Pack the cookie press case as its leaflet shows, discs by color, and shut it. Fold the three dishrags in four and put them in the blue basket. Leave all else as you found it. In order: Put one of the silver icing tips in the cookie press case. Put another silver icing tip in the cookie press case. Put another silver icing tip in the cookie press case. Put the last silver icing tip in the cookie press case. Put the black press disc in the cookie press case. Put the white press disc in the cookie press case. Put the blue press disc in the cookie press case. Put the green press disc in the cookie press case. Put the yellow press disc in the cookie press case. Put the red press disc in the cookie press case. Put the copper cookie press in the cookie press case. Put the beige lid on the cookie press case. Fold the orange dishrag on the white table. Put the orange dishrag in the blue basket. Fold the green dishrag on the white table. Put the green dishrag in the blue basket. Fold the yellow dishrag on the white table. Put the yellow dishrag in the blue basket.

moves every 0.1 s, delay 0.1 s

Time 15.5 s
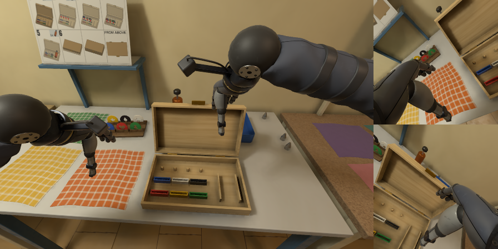C538 R521564342500600500502500600096t515488623i521606624m504606625r487607622l472604602e598535302 L441583325500600500498500400096t515512623i521394624m504394625r488393622l472396602e374575277 E501538

hold
R500497500 L500497500
R500490500e500491500 L500490500e500491500
R500482500e500482500 L500482500e500482500
R500477499e500478500 L500477499e500478501
R500476499e499479500 L500477499e501479502
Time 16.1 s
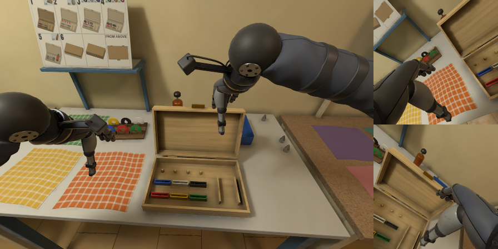C538 R521563342500600500502500600096t515488623i521606624m504606625r487607622l472604602e597535302 L441582325500600500498500400096t515512623i521394624m504394625r488393622l472396602e374575278 E501538

R500478500e500480500 L500479500e501480501
R500485500e501482500 L500485500e499482498
R500494500e501490500 L500493500e499489497
Le499497498
hold
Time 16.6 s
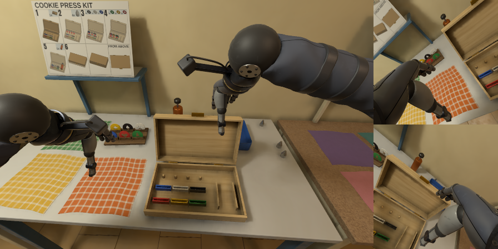C538 R521564342500600500502500600096t515488623i521606624m504606625r487607622l472604602e598535302 L441583325500600500498500400096t515512623i521394624m504394625r488393622l472396602e374575277 E501538

hold
hold
B501500500
B507500500
B519500500
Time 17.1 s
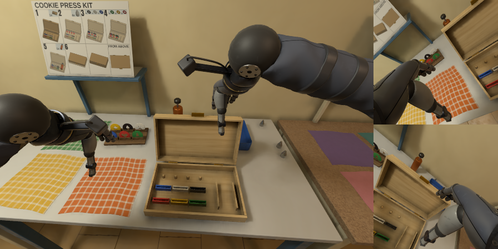C538 R521564343500600500502500600096t515488623i521606624m504606625r487607622l472604602e598535303 L441583325500600500498500400096t515512623i521394624m504394625r488393622l472396602e374575278 E501538

B532500500
B543500500
B552500500
B558500500
B561500500
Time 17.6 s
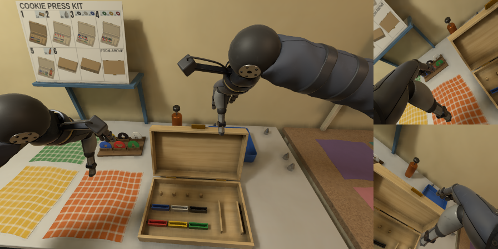C538 R521564342500600500502500600096t515488623i521606624m504606625r487607622l472604602e598535302 L441583325500600500498500400096t515512623i521394624m504394625r488393622l472396602e374575277 E501538

B560500500
B556500500
B548500500
B539500500
B527500500
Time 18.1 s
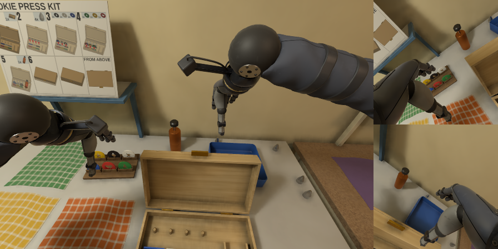C538 R521564342500600499502501600096t515488623i521606624m504606625r487607622l472604602e598535300 L441583325500600499498499400096t515512623i521394624m504394625r488393622l472396602e374575276 E501538

B514500500
hold
hold
hold
hold
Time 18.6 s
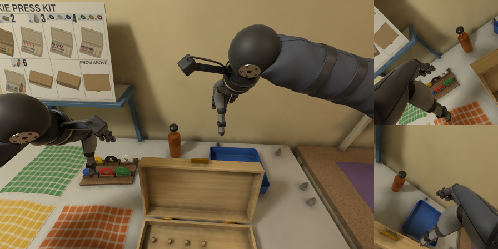C538 R521564342500600500502500600096t515488623i521606624m504606625r487607622l472604602e598535302 L441583325500600500498500400096t515512623i521394624m504394625r488393622l472396602e374575278 E501538

hold
hold
hold
hold
Rm500498500
